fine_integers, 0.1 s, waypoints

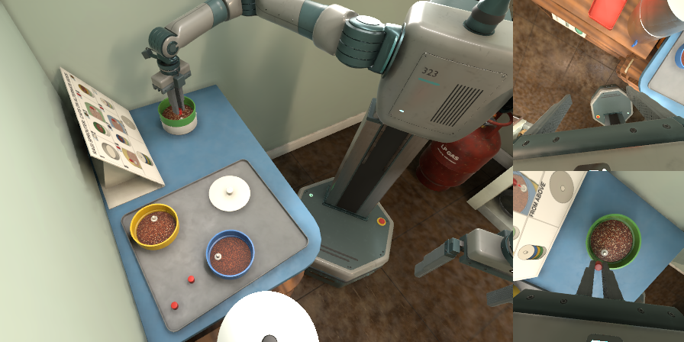R 211 -771 133, 0 1 -100, -97 23 0, 16. L 560 99 319, 0 0 -100, 0 -100 0, 128. Base. Camera 869 -239 902, -55 -18 -81, -38 92 6
21052,-77103,13324,-19406,24637,95,1650,55959,9877,31912,-31406,-13,26,12800,0,0,0

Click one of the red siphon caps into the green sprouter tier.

19137,-78348,12600,-19547,24565,-39,14,55986,9867,31860,-31411,-15,14,12800,-15,-5,4
